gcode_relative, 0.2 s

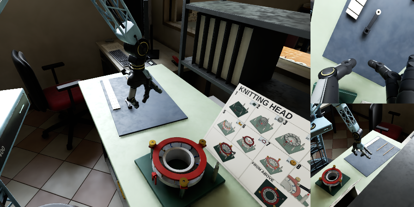R 627 263 96, 2 1 -100, 81 59 2, 32, tips 0 -29 176, 30 125 157, 0 27 178, -30 122 159. Base. Camera 476 -516 632, 23 79 -57, 96 -28 0

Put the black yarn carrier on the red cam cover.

G91 G1 X-17.7 Y37.0 Z-10.3 A0.0 B0.5 C-13.2 S32.0
